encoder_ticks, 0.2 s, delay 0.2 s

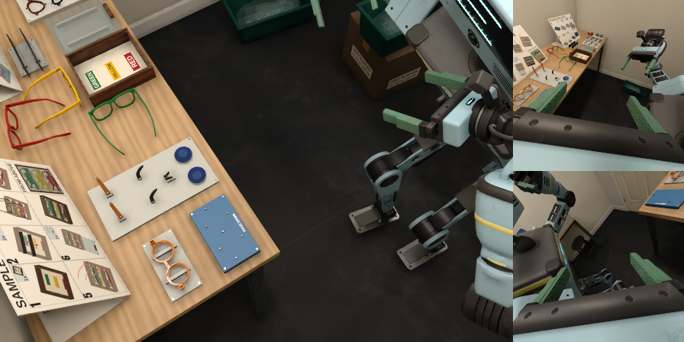R joints 56 73 27 129 -40 85 9, 308 -269 317, 13 85 -52, 83 -38 -41, 110. L joints 122 26 -27 124 92 -86 28, 374 33 429, 32 -84 -43, -94 -33 -6, 110. Torso joints 320. Base. Camera 810 362 1122, -17 -41 -90, -90 43 -2
2691,2873,2356,3521,1597,3015,2148,110,3437,2342,1739,3462,3097,1070,2363,110,320,0,0,2048

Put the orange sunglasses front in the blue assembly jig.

2691,2873,2357,3521,1598,3015,2149,110,3437,2342,1740,3463,3098,1070,2364,110,320,111,21,2047
